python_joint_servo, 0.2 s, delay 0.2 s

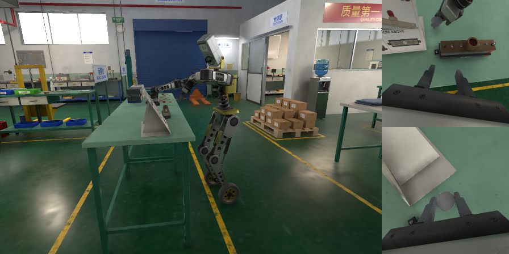R joints 78 10 -84 49 -89 54 -22, 635 11 59, 29 46 -84, 85 -53 0, 43. L joints 101 38 -100 133 -120 70 76, 401 49 153, 51 -26 -82, -45 -89 0, 50. Torso joints 417. Base. Camera 883 1827 424, -30 -92 -26, -95 31 -2
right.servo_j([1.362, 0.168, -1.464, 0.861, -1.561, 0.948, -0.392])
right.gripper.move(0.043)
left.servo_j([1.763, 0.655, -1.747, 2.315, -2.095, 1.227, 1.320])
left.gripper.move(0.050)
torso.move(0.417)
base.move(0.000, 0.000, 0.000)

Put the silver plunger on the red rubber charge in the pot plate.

right.servo_j([1.513, 0.407, -1.518, 1.347, -1.706, 1.018, 0.141])
right.gripper.move(0.032)
left.servo_j([1.763, 0.656, -1.747, 2.316, -2.096, 1.227, 1.320])
